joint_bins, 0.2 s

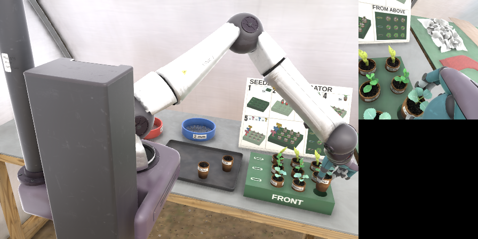R joints 42 63 -42 86 100 52 -86, 372 -505 114, 17 18 -97, 73 -68 0, 33, tips 15 22 124, 24 70 125, 7 70 125, -10 42 56, -22 42 51. Torso joints 756. Base. Camera -483 -274 662, 86 25 -44, 29 -96 3

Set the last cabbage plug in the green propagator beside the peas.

128 128 128 128 128 128 129 48 128 128 128 128 128 128 128 128 128 128 128 128 128 128 128 128 128 128 128
